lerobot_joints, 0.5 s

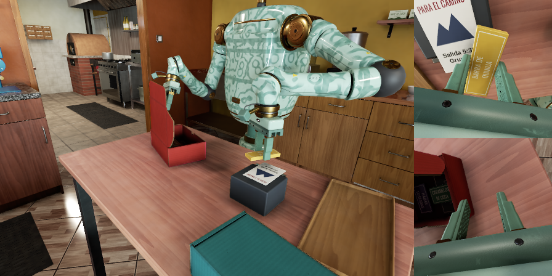R joints 10 16 -10 128 74 -132 -103, 410 -194 140, 35 22 -91, -4 -97 -25, 40. L joints 7 69 -21 126 97 -109 64, 313 364 114, -2 1 -100, -20 -98 -1, 36. Torso joints 387. Base. Camera 789 832 414, -47 -80 -37, -86 50 2
{"right_j1.pos": 10.5, "right_j2.pos": 15.6, "right_j3.pos": -9.6, "right_j4.pos": 127.7, "right_j5.pos": 73.8, "right_j6.pos": -132.0, "right_j7.pos": -102.8, "right_grip.pos": 36, "left_j1.pos": 6.8, "left_j2.pos": 68.6, "left_j3.pos": -20.7, "left_j4.pos": 125.7, "left_j5.pos": 97.3, "left_j6.pos": -109.1, "left_j7.pos": 64.2, "left_grip.pos": 33, "t1.pos": 386.8, "forward.pos": 0.0, "left.pos": 0.0, "turn_left.pos": 0.0}

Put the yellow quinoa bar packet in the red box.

{"right_j1.pos": 10.4, "right_j2.pos": 15.6, "right_j3.pos": -9.5, "right_j4.pos": 127.7, "right_j5.pos": 73.8, "right_j6.pos": -131.9, "right_j7.pos": -102.9, "right_grip.pos": 36, "left_j1.pos": 35.7, "left_j2.pos": 43.5, "left_j3.pos": -43.4, "left_j4.pos": 114.3, "left_j5.pos": 100.9, "left_j6.pos": -130.9, "left_j7.pos": 91.6, "left_grip.pos": 31, "t1.pos": 386.9, "forward.pos": 0.1, "left.pos": 0.1, "turn_left.pos": 0.0}
